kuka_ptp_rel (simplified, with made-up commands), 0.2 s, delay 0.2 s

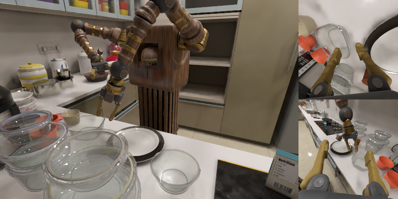R joints 126 58 17 143 104 -36 -21, 366 -111 243, 50 85 -15, 85 -52 -13, 100. L joints 123 -5 22 98 0 -10 44, 497 22 101, 19 -32 -93, -46 80 -38, 41. Torso joints 431. Camera 900 533 421, -76 -53 -38, -56 83 -2

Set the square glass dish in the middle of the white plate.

R: PTP_REL {A1 -0.02, A2 0.00, A3 0.02, A4 -0.06, A5 -0.06, A6 0.02, A7 0.09}
L: PTP_REL {A1 -3.52, A2 -0.88, A3 -0.08, A4 -2.84, A5 -0.06, A6 0.93, A7 -0.32}
L: GRIP(36.6)
